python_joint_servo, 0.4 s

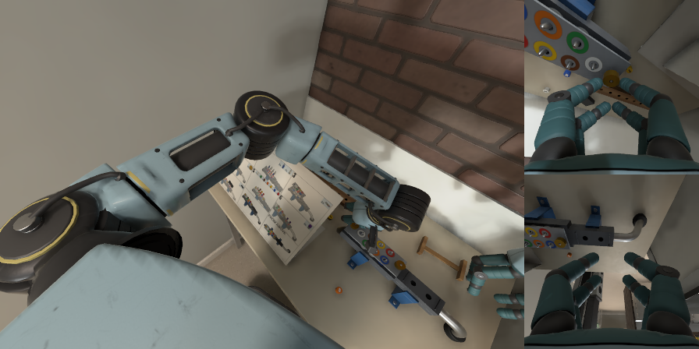R joints 75 74 -78 105 100 -102 138, 378 -342 1052, -33 10 -94, -27 -96 0, 33, tips 19 -24 131, 19 25 131, -19 24 131, -19 -24 131. L joints 91 -7 -110 81 -107 75 -164, 460 -91 978, 34 8 -94, -22 97 0, 21, tips 19 18 131, 19 -19 131, -19 -9 127, -19 8 127. Torso joints 804. Base. Camera 118 35 1496, 52 31 -80, 50 -86 0
right.servo_j([1.311, 1.289, -1.367, 1.827, 1.747, -1.779, 2.404])
right.gripper.move(0.033)
right.move_thumb(0.019, -0.024, 0.131)
right.move_index(0.019, 0.025, 0.131)
right.move_middle(-0.019, 0.024, 0.131)
right.move_ring(-0.019, -0.024, 0.131)
left.servo_j([1.585, -0.116, -1.918, 1.416, -1.863, 1.310, -2.860])
left.gripper.move(0.021)
left.move_thumb(0.019, 0.018, 0.131)
left.move_index(0.019, -0.019, 0.131)
left.move_middle(-0.019, -0.009, 0.127)
left.move_ring(-0.019, 0.008, 0.127)
torso.move(0.804)
base.move(0.000, 0.000, 0.000)

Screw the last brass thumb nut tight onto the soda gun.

right.servo_j([1.311, 1.290, -1.367, 1.828, 1.747, -1.779, 2.404])
left.servo_j([1.523, -0.280, -1.852, 1.082, -1.696, 1.590, -2.202])
left.gripper.move(0.030)
left.move_thumb(0.019, 0.023, 0.131)
left.move_index(0.019, -0.024, 0.131)
left.move_middle(-0.019, -0.021, 0.130)
left.move_ring(-0.019, 0.022, 0.130)
